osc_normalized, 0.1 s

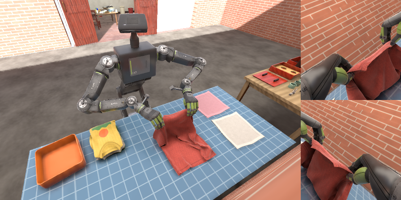R 546 -57 956, 59 34 -74, 68 28 67, 0, tips 15 39 125, 22 50 126, 5 47 126, -13 47 122, -27 49 109. L 545 133 958, 59 -30 -75, -70 26 -66, 0, tips 15 -44 123, 19 -57 125, 3 -54 124, -12 -51 122, -27 -53 109. Base. Camera 957 -333 1607, -66 32 -68, 44 90 0

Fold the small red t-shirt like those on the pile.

[-0.014, 0.021, -0.049, -0.003, 0.010, 0.025, 1.00, 0.000, 0.000, 0.000, 0.000, 0.000, 0.000, 0.000, 0.000, 0.000, 0.000, 0.000, 0.000, 0.000, 0.000, 0.000, -0.016, -0.020, -0.048, -0.005, 0.005, -0.034, 1.00, 0.000, 0.000, 0.000, 0.000, 0.000, 0.000, 0.000, 0.000, 0.000, 0.000, 0.000, 0.000, 0.000, 0.000, 0.000, 0.000, 0.000, 0.000]
